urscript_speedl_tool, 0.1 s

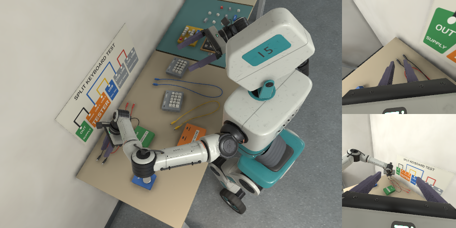R -54 814 726, -92 20 -33, -32 5 95, 128. L -496 1135 446, -55 77 -32, -46 3 89, 33. Base. Camera 2017, -12 87 48, 99 14 0

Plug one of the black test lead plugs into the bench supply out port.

speedl(in_tool([0.000, 0.000, 0.000, 0.00, 0.00, 0.00]), a=5) # right
rq_move(0) # right
speedl(in_tool([-0.028, -0.010, 0.085, -0.01, 0.01, -0.05]), a=5) # left
rq_move(189) # left
set_base([0.000, 0.000, 0.00])
